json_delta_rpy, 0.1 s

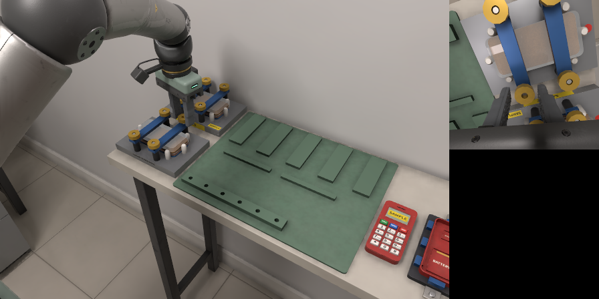R 616 20 923, 0 0 -100, 20 98 0, 36. Base. Camera 98 -479 1439, 60 45 -66, 57 -82 -4

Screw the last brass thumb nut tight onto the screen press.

{"arm": {"position": {"x": 0.1, "y": -0.1, "z": -0.3}, "rotation": {"roll": 0.0, "pitch": -0.1, "yaw": 2.0}, "grip": 0.00}}
